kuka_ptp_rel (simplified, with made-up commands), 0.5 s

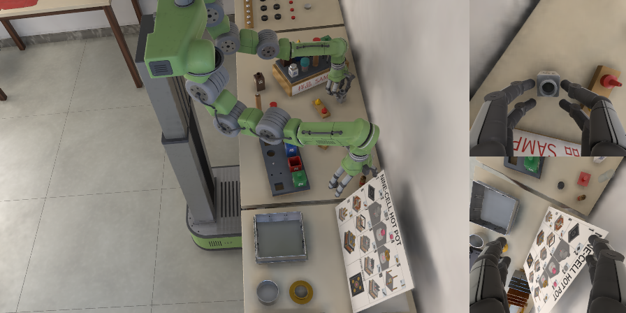R joints 30 25 67 25 109 161 53, 537 -462 332, 0 0 -100, 90 44 0, 126, tips 18 -74 147, 18 74 147, -18 74 147, -18 -74 147. L joints 3 17 40 27 36 -95 64, 615 194 49, 8 -11 -99, -78 -62 0, 40, tips 18 28 147, 18 -28 147, -18 -27 147, -18 28 147. Torso joints 800. Base. Camera 268 -1223 1612, -8 57 -82, 99 -2 -11

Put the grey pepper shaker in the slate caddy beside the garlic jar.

L: GRIP(14.1)
L: SET_thumb({thumb_x 0.0, thumb_y -12.3, thumb_z -5.1})
L: SET_index({index_x 0.0, index_y 16.8, index_z -6.6})
L: SET_middle({middle_x 0.0, middle_y 16.6, middle_z -7.3})
L: SET_ring({ring_x 0.0, ring_y -16.7, ring_z -6.3})
